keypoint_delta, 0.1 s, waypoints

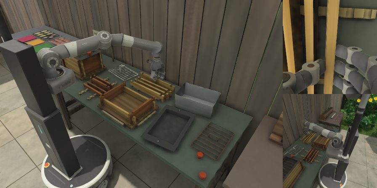R 91 921 1452, 0 100 0, 67 0 74, 9, tips 0 -17 175, 30 15 178, 0 15 178, -30 15 178. Base. Camera 1016, -2 59 80, 100 4 0

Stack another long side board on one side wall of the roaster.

R482446481505501507493501494t500526486i500485494m500485494r500485493 B500500500
